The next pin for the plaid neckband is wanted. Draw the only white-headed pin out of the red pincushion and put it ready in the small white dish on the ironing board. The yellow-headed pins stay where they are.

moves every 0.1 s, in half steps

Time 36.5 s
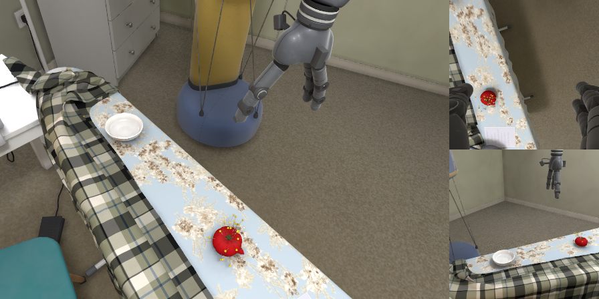C547 R547590367500600500589500545152t500408677i515590678m485590678e466472434

R501496503t500501500i500499500m500499500
R500498500499500502500t500509500i500491500m500491500
R500502496496502505500t500512500i500488500m500488500
R501508489490504507500t500511499i500489499m500489499
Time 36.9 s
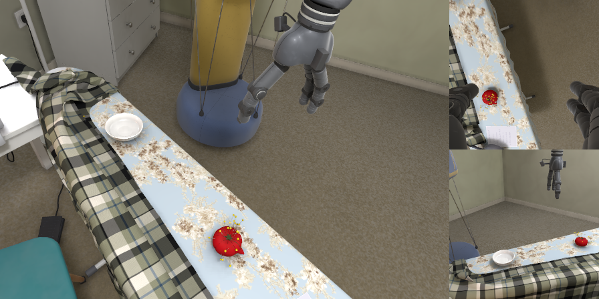C547 R547590366498600498590503544138t500419677i515579679m485579679e467472433

R499514482487504509500t500508499i500490499m500490499
R498520475483506514500t500506500i500489500m500489500
R498526466478508519500t500506500i500488500m500488500
R498532462474508523500t500506500i500488500m500488500
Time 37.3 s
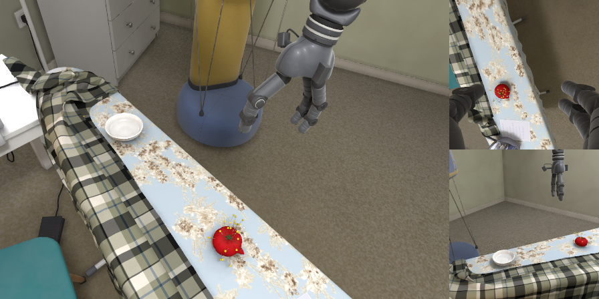C547 R546595360489599488591515539118t500426677i515567678m485567678e473473432

R498534457473508525500t500507500i500488500m500488500
R498532457474510523500t500508500i500488500m500488500
R497534459472510522500t500509500i500488500m500488500e583522487
R498532462472508522500t500509500i500488500m500488500
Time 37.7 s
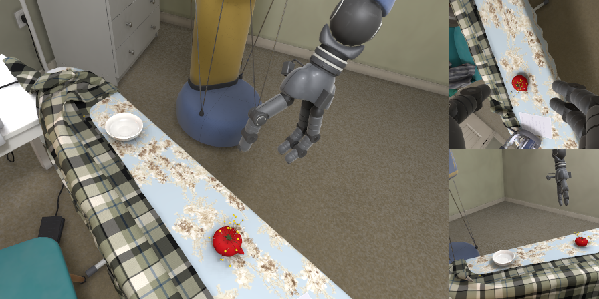C547 R544604349468590470588540527091t500437677i515551678m485551678e489476429

R498530462475508521500t500509500i500488500m500488500
R497530463477508520500t500510500i500488500m500488500
R498528466477506520500t500510500i500488500m500488500
R498526471478506519500t500511500i500488500m500488500
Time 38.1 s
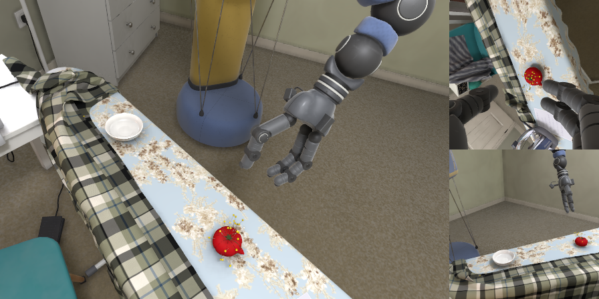C547 R543610340454579459582556515064t500450677i515536678m485536678e505482427

R500524471479506517500t500512500i500488500m500488500
R497522472480506515500t500512500i500488500m500488500
R498520475482504516500t500512500i500488500m500488500
R498518475483504514500t500512500i500488500m500488500
